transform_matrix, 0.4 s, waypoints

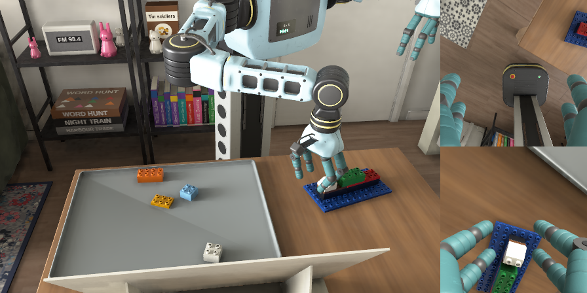R 504 -278 92, 0 0 -100, -100 -8 0, 43, tips 19 -30 131, 19 30 131, -19 30 131, -19 -30 131. L 454 115 287, 0 0 -100, 0 -100 0, 112, tips 19 66 131, 19 -66 131, -19 -66 131, -19 66 131. Base. Camera 938 -831 655, -67 46 -58, 57 82 -1
right matrix: 0.083 -0.997 0.000 0.504 -0.997 -0.083 0.000 -0.278 0.000 0.000 -1.000 0.092; gripper: 0.043; thumb: 0.019 -0.030 0.131; index: 0.019 0.030 0.131; middle: -0.019 0.030 0.131; ring: -0.019 -0.030 0.131
left matrix: 1.000 0.000 -0.002 0.454 0.000 -1.000 0.000 0.115 -0.002 0.000 -1.000 0.287; gripper: 0.112; thumb: 0.019 0.066 0.131; index: 0.019 -0.066 0.131; middle: -0.019 -0.066 0.131; ring: -0.019 0.066 0.131
base: 0.000 0.000 0.000

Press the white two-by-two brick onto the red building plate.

right matrix: 0.489 -0.872 0.002 0.488 -0.872 -0.489 -0.003 -0.455 0.003 0.000 -1.000 0.085; thumb: 0.019 -0.029 0.130; index: 0.019 0.029 0.131
left matrix: 1.000 0.000 -0.002 0.453 0.000 -1.000 0.001 0.114 -0.002 -0.001 -1.000 0.287
